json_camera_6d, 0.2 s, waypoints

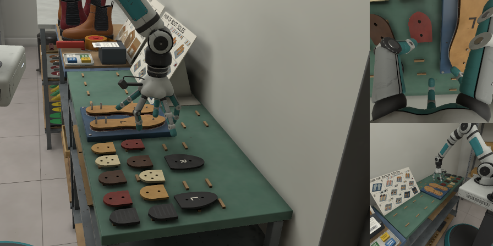R -96 -7 1336, -11 90 42, 64 -27 72, 100, tips 0 -58 147, 113 -37 129, 34 46 147, -34 48 147, -113 -37 129. Base. Camera 641, 8 -90 -42
{"arm": {"position": [-0.096, -0.007, 1.336], "rotation": [-0.765, -0.347, 0.543, 0.635, -0.267, 0.725], "gripper": 0.100, "thumb": [0.000, -0.058, 0.147], "index": [0.113, -0.037, 0.129], "middle": [0.034, 0.046, 0.147], "ring": [-0.034, 0.048, 0.147], "little": [-0.113, -0.037, 0.129]}, "base": [0.000, 0.000, 0.000]}

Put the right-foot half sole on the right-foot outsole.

{"arm": {"position": [-0.059, 0.015, 1.296], "rotation": [-0.590, -0.390, 0.707, 0.802, -0.179, 0.570], "gripper": 0.100, "thumb": [0.000, -0.058, 0.147], "index": [0.113, -0.037, 0.129], "middle": [0.034, 0.047, 0.147], "ring": [-0.034, 0.048, 0.147], "little": [-0.112, -0.036, 0.130]}, "base": [0.000, -0.001, 0.000]}
